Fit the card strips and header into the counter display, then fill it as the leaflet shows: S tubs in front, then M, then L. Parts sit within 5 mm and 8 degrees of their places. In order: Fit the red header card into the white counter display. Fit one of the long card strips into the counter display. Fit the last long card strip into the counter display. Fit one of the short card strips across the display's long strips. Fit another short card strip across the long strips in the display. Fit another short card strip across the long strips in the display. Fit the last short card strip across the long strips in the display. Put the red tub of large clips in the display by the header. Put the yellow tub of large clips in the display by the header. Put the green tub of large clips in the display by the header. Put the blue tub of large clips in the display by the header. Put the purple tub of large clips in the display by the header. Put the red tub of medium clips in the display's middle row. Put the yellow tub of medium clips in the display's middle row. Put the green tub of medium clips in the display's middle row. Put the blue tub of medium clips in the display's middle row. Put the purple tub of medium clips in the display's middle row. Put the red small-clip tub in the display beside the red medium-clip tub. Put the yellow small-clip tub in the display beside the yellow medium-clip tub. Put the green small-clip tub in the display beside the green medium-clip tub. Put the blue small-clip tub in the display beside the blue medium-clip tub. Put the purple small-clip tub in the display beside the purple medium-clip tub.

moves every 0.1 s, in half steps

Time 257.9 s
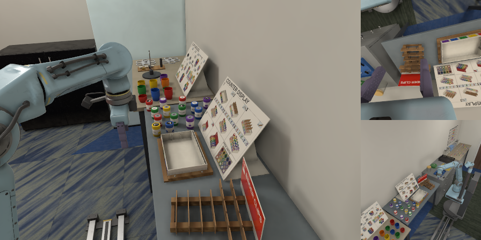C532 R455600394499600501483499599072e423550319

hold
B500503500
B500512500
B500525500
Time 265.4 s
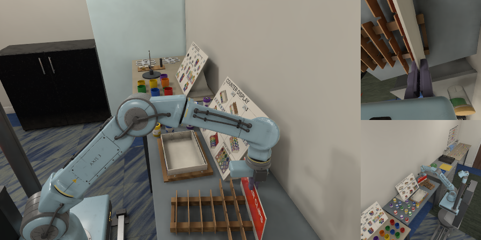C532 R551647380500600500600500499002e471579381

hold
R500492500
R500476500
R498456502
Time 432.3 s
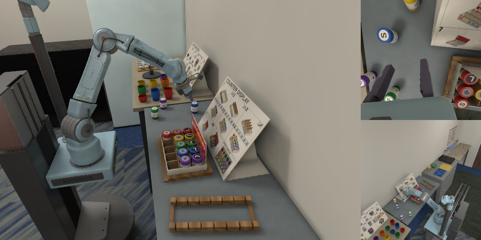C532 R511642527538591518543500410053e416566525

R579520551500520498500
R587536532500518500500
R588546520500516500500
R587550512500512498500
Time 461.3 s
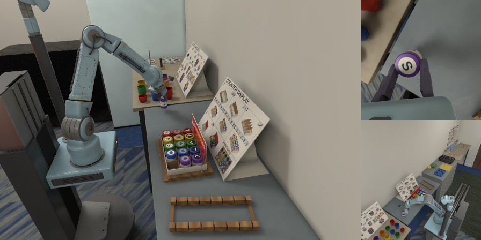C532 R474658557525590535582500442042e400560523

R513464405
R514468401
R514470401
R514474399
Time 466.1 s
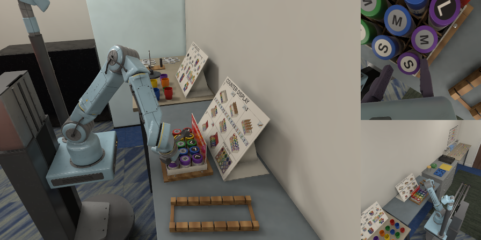C532 R492661427525591534582499442056e444570469

R500414484
R498404482
R496404479502500500500
R496424479
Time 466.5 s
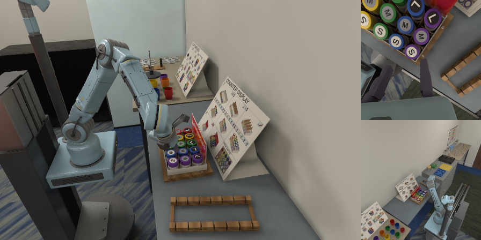C532 R491641424525591534582499442056e435564468

R500446484
R501476492
R500492498
hold
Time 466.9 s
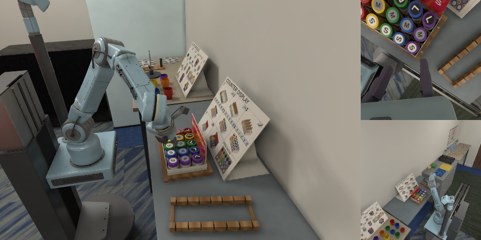C532 R491634421525590534582499443056e433562467

hold
hold
hold
hold
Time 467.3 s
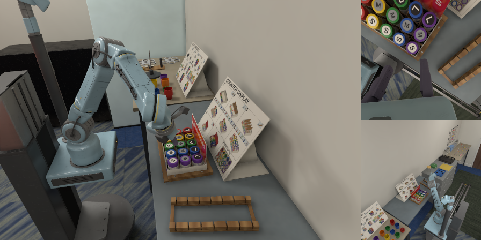C532 R491634421525590535582499443056e433562467

hold
hold
hold
hold
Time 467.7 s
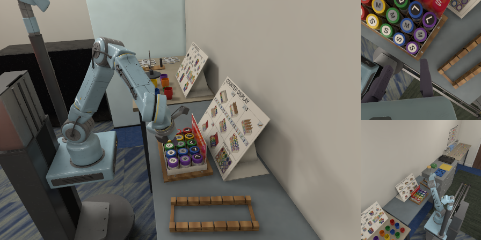C532 R491634421525590535582499443056e433562467

done
